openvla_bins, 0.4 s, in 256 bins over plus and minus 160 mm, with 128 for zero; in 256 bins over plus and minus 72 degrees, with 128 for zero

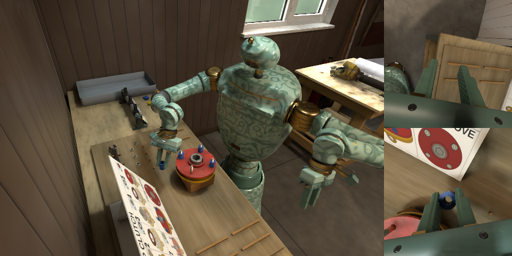R -120 146 907, -20 95 25, -93 -27 27, 22. L 373 242 724, -15 94 31, -86 3 -50, 32. Base. Camera 832, 5 -79 -61

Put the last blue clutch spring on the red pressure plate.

192 108 118 127 117 120 24 128 128 128 128 128 128 74 128 128 128
